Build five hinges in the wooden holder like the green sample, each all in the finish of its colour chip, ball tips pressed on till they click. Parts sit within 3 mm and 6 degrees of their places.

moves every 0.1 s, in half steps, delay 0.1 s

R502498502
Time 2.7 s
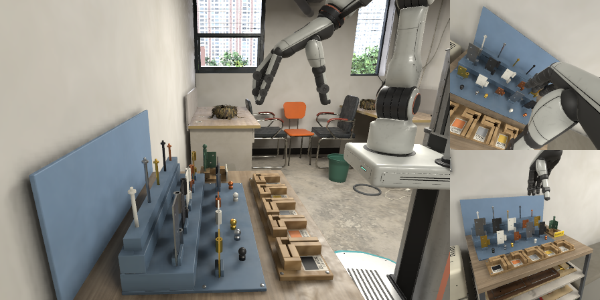C517 R545520423501600500400501510136t521485675i530648677m506649678r482650673l460647646e656442493

hold
Ri501500500m501500500r500485502l500497502
Ri503500500m502500500r501441491l502469509
Rm503500500r502416458l509424494
Ri503501500r503428424l511413455
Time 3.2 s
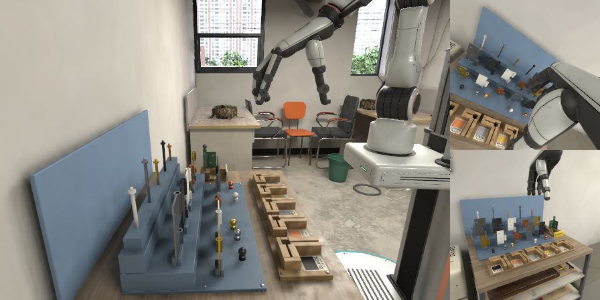C517 R545520423501600500400501510136t521485675i532648677m507649678r483610671l461628653e656442493

Rr501466433l506444432
Rr501493464l502483451
Rr501500491l501500480
Rr501500497l501502495
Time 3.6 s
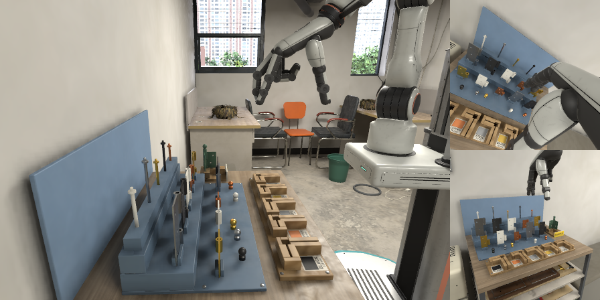C517 R545520423501600500400501510136t521484675i534648677m509649678r485557596l469554591e656442493

Rl501502495 B501505503
Rl500501496 B503517509
B506532517
B509545524
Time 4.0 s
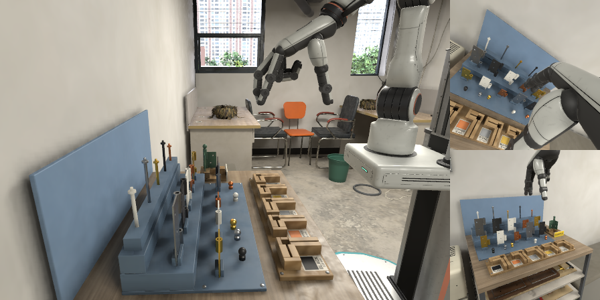C517 R545520420501600499400501508136t521484675i534648677m509649678r486557594l470556586e655442490

B510552528
B510553529
B509547526
B507536520
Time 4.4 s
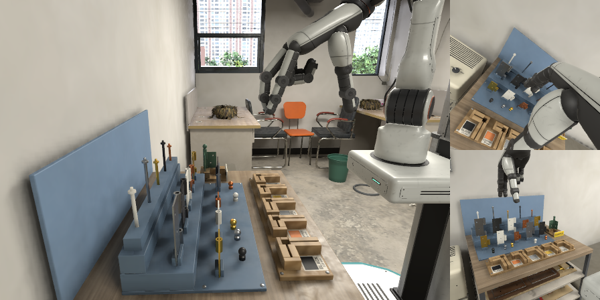C517 R545520384501600500400501500136t521484675i534648677m509649678r486557594l469555585e650442468

B504521512
hold
hold
hold
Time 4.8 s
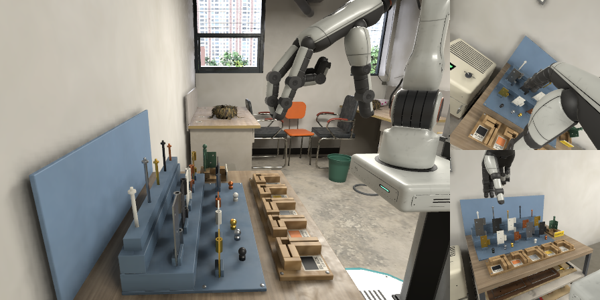C517 R547520373501600501400501497136t521484675i534648677m509649678r486557594l469555585e648442457

hold
hold
hold
hold
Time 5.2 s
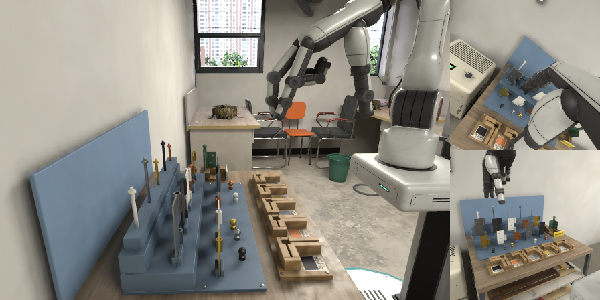C517 R547520374501600500400501497136t521484675i534648677m509649678r486557594l469555585e648442457

R478494499502500500500t500502501i500497501m500498500
R450490495503500503500t500507502i500492501m500492500
R423486489505500503500t500512502i500488501m500488500
R405482485507500506500t500514501m500488500
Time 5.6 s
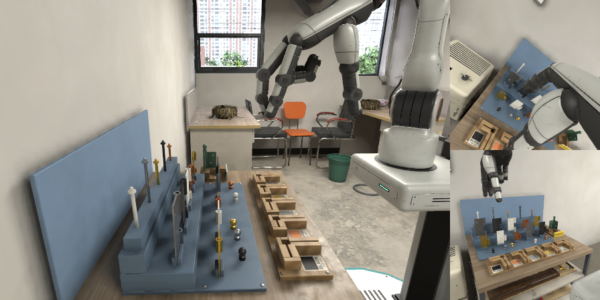C517 R539519373500600502400500497133t521488676i534640680m509644678r486557594l469555585e645442454

R397480486507500506500t500510500m500488500
R395480485507500506500i500495499m500488500
R397480486507500508500i500491499m500488500
R397480486507500508500t500501498i500490500m500488500
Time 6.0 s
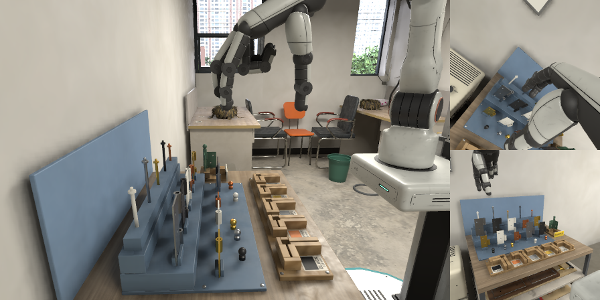C517 R517515369498600508400498496108t521501678i534632679m509628678r486557594l470555585e630445441

R395478485507500508500t500507499i500490499m500488500
R395480485507500508500t500510500i500488500m500488500
R401480487506500510500t500511500i500489500m500488500
R408482488504500509500t500511500i500488500m500488500
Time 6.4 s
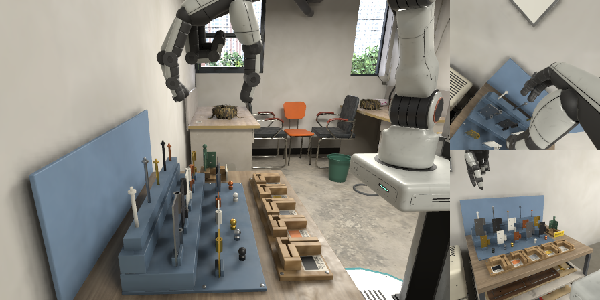C517 R494511366495599514400495496086t521509677i534618678m509613678r486557594l470555585e613454430

R426484490505500507500t500510500i500488500m500488500
R450488493t500510500i500488500m500488500
R476490497501500504500t500511500i500488500m500488500
R494494501t500511500i500488500m500488500
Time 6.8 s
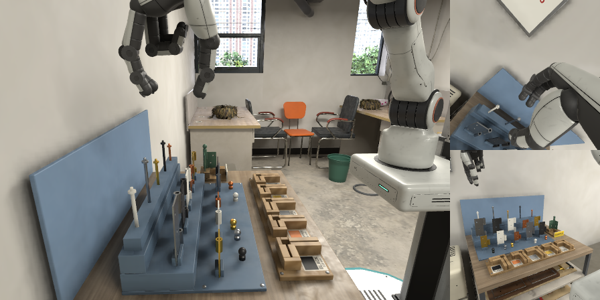C517 R479509364492598517400493496058t521521677i534603678m509598678r486557594l470555585e599466421

Rt500511500i500488500m500495500
Rt500511500i500489500m500495500
Rt500512500i500494500m500497500
Rt500512500i500497500
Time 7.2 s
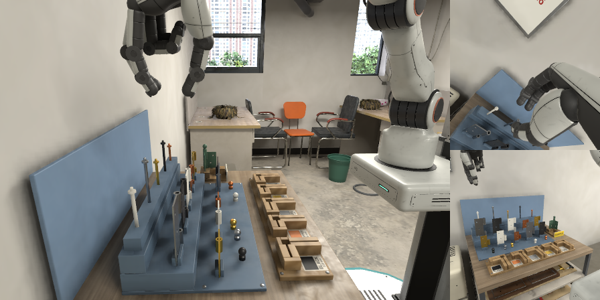C517 R479509363491598517400492496033t521535677i534588678m509589678r486557594l470555585e599467421

R503496505t500503499i500497499m500497499
R505494505t500501500i500499500m500499500
Rt500501500
Rt501511498i499496499m500496499r500501498l501501498
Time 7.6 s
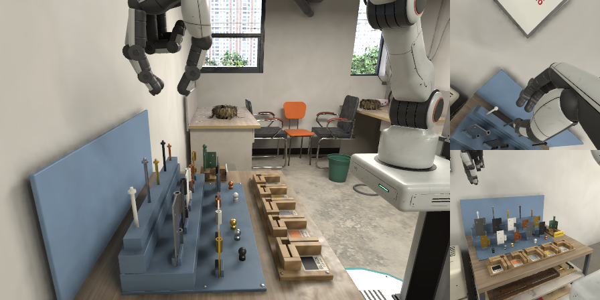C517 R479508364491598517400491496024t521541677i534586678m509586678r486557594l469555585e599467421

Rt500502500i500501500m500501500r500501500l501500500
Rt500502500i500499500m500500499
R503500503t499498501i500503501m500503501r500500501
R503508503i500501500e500510500
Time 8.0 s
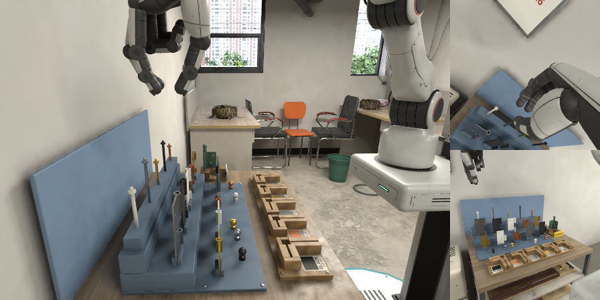C517 R479508364491598517400491496019t522546676i534585678m509586677r486557594l470555585e599467421

R502518502e498524500
R502530502e498536500
R502540502e500540500
R503550503e502538500
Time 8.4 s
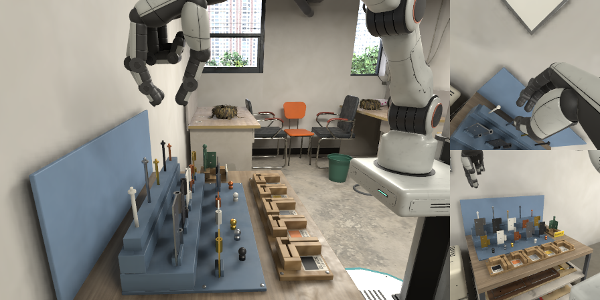C517 R479514364491598517400492496020t521546677i533586678m509587678r486557594l470555585e599471421

R503546503e502540500
R503540503e500542500
R502538502e498542500
R502536502e498542500
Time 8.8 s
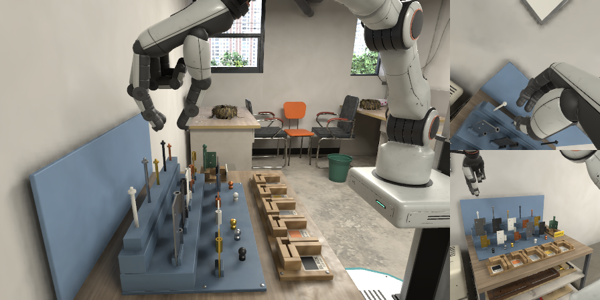C517 R479524364491598517400491496020t521546677i533586678m509587678r486557594l470555585e600479421

R502536502e498542500
R503536503e500542500
R503538503e500542500
R503538503e500542500
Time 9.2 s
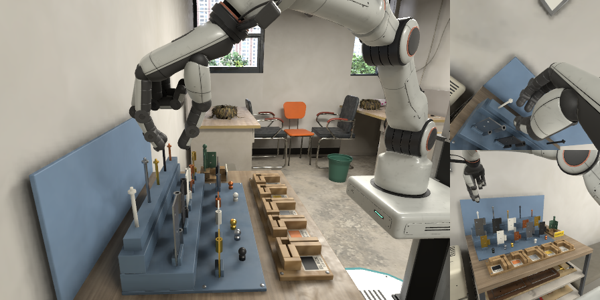C517 R479533364491598517400491496020t521546677i533586678m509587678r486557594l470555585e600488421

R502538502e498542500
R502538502e498542500
R502536502e498542500
R503536503e498542500
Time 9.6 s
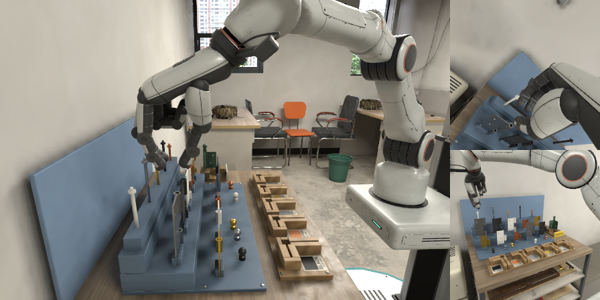C517 R479542364491598517400491496020t521546677i533586678m509587678r486557594l470555585e600496421

R502536502e498542500
R502536502e498540500
R502534502e498542500
R503526503e498544498
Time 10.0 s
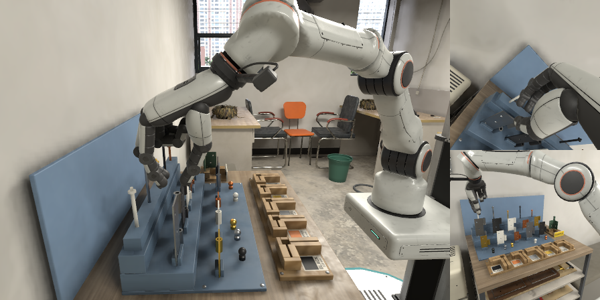C517 R479550364491598517400491496020t521546677i533586678m509587678r486557594l470555585e600505421

R503514503e497534497
hold
hold
hold
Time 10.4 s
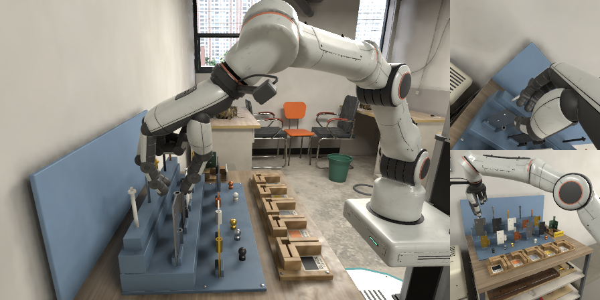C517 R479553364491598517400491496020t521546677i533586678m509587678r486557594l470555585e599512421

hold
hold
R500518500
R498538498
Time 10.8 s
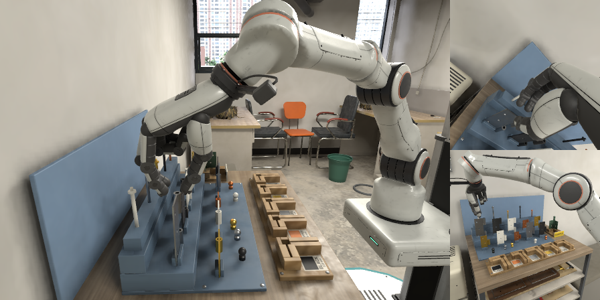C517 R479553364491598517400491496020t521546677i533586678m509587678r486557594l470555585e599511421

R498554498
R500554500
R502548502
R502536502
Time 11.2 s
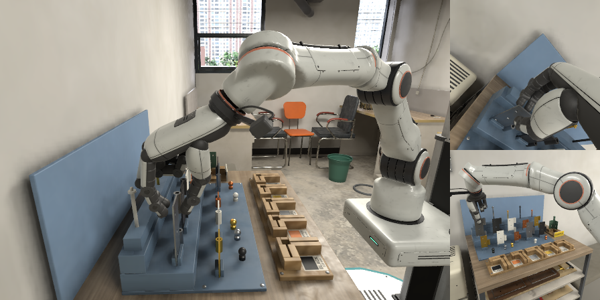C517 R479565363491598517400492496020t521546677i533586678m509587678r486557594l470555585e600511421

R503518503
hold
hold
R502496502500498500500
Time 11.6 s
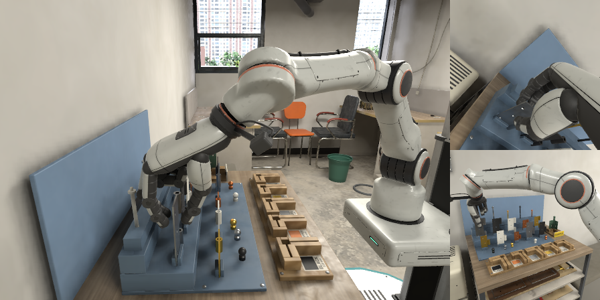C517 R479569363491598517400491496020t521546677i533586678m509587678r486557594l470555585e600510422

hold
hold
Rt500503500i500498500m500497500
Rt500505500i500496500m500494500
Rt500505500i500496500
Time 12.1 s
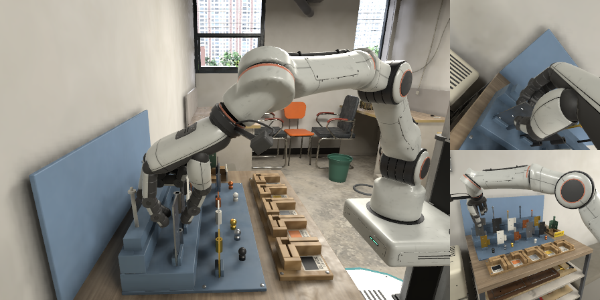C517 R479569363491598517400492495017t521547677i534586678m509586678r486557594l470555585e600510422

R502496502t500505500i500496500m500494500
Rt500504500i500496500m500494500
Rt500504500i500496500m500494500
Rt500504500i500495500m500494499
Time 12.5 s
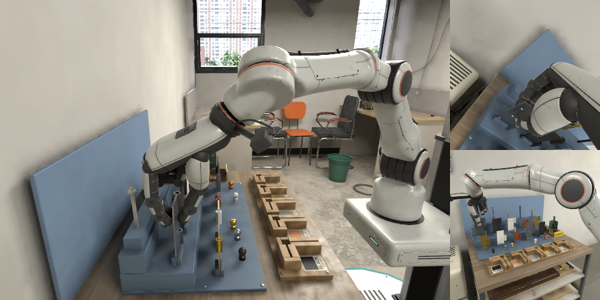C517 R479568363491598517400492495005t521553677i534580678m509578678r486557594l470555585e600510422

Rt500505500i500495500
Rt500500499i500495500m500499499
Rt500505498i500499499m500497498l500500499
Rt501514495i498496497m500492496r500500496l500500497
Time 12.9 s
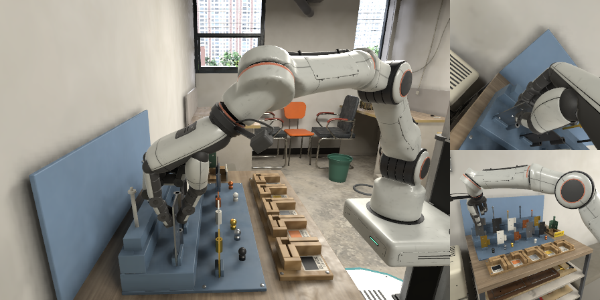C517 R479568363491598517400492495001t521554677i534576678m509576678r486557594l470555585e600510422

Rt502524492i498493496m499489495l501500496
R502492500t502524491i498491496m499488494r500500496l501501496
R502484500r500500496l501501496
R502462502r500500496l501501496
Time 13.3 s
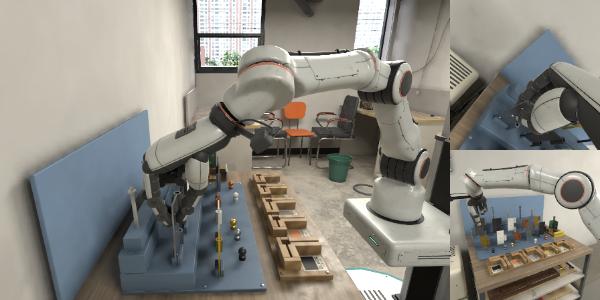C517 R479568363491598517400492495000t522557676i534576677m509575678r486557589l470556581e600510422

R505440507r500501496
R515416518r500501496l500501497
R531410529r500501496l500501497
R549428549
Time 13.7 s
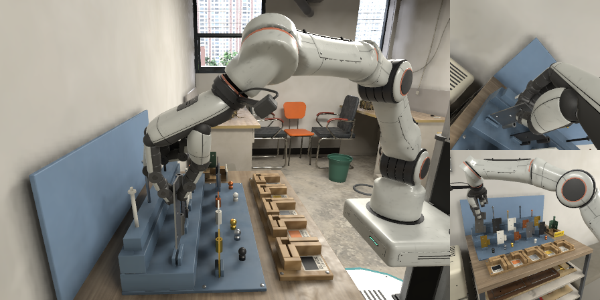C517 R480555365491598517401491495000t522557676i534576677m509575678r486558584l470557576e601510422

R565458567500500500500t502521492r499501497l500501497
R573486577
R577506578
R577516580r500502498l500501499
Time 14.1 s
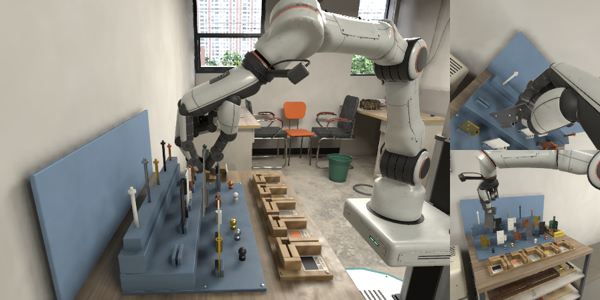C517 R492547377490598516401490495000t522557676i534576677m509575678r486558581l469558573e615497434

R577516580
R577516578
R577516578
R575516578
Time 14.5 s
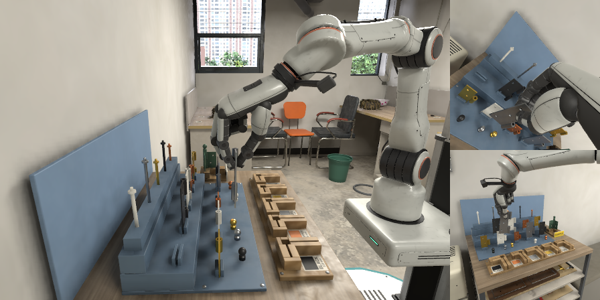C517 R510552396489598516401490495000t522557676i534576677m509575678r486560580l469559572e634489448

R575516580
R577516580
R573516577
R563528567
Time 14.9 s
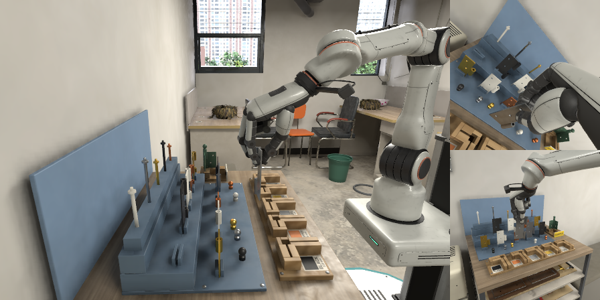C517 R524556411489598516401490495000t522557676i534576677m509575678r486560580l469559572e653487460

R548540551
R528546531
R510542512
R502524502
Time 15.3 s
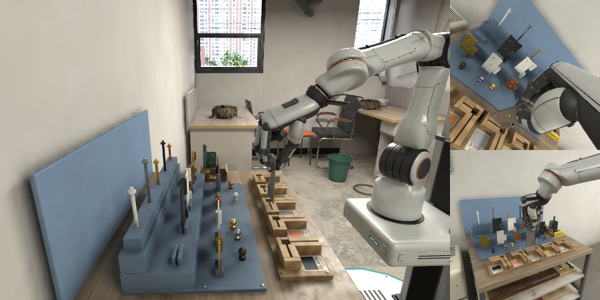C517 R535564422490598516401490495000t522557676i534576677m509575678r486560580l469559572e665489467

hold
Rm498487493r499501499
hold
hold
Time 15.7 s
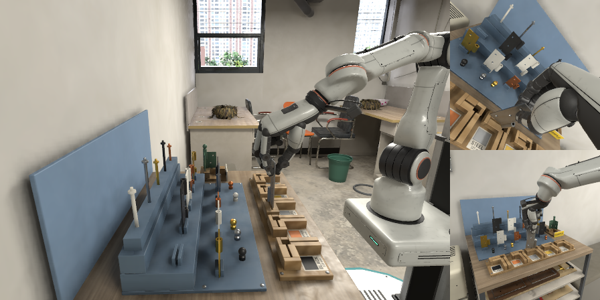C517 R535567422490598517401491495000t522557676i534576677m509575678r486560579l469559572e664489466

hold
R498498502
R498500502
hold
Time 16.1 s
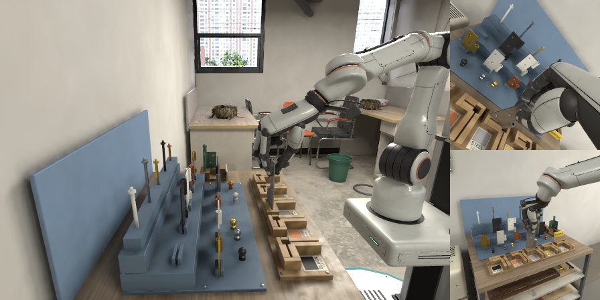C517 R535567422490598517401491495000t521557676i534576677m508575678r485561579l469559572e664489466

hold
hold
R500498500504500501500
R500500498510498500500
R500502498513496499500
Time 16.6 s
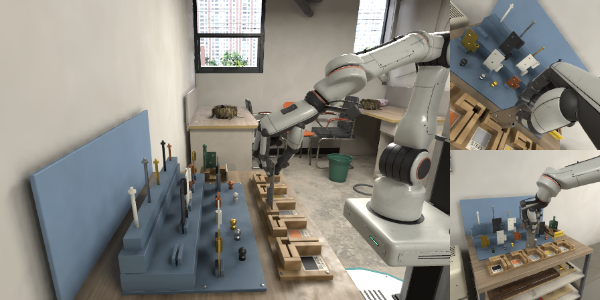C517 R535568422490598518401491495000t521557676i534576677m508575678r485561579l469559572e664489466

R502502498515494499500
R502502498513494499500
R502502500
R500504502
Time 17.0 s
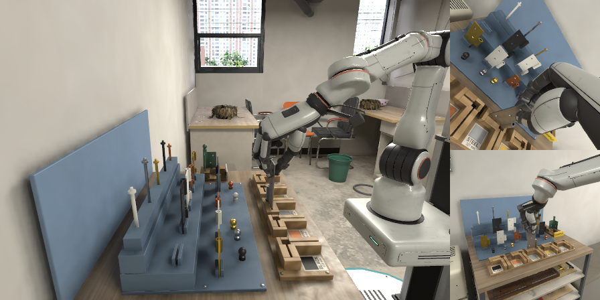C517 R535568422490596527401492491000t521557676i534576677m508575678r485561579l469559572e661488465

R500506502
R500508500
R502510500
R502510502
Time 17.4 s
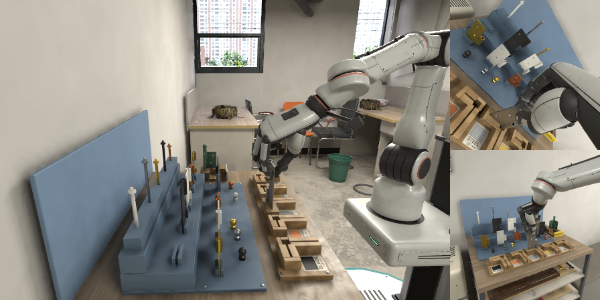C517 R535570422490596528401493490000t521557676i534576677m508575678r485561579l469559572e660488465

R502510502
R500508500
R500508500
R500508502
